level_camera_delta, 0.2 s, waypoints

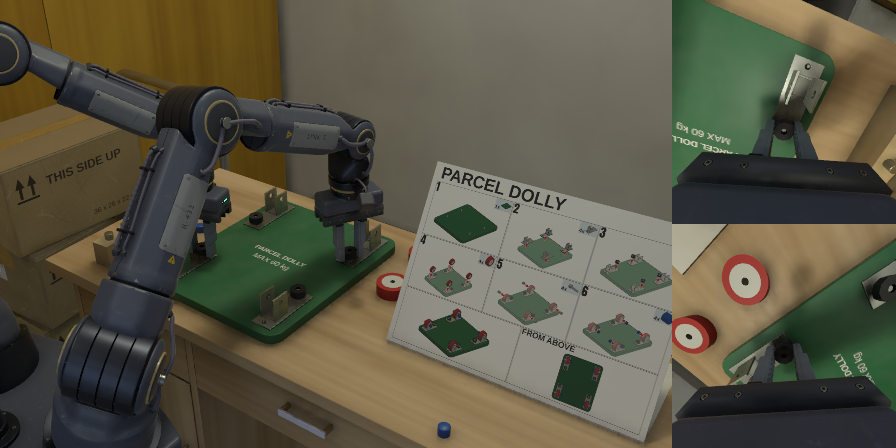R 12 755 1216, 0 100 0, -92 0 -39, 25. L -253 756 1236, 0 100 0, -93 0 38, 26. Base. Camera 1550, -1 50 87, 100 2 0

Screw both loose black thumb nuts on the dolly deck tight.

R499500501500599500496 L500499500500599500495 B500500500
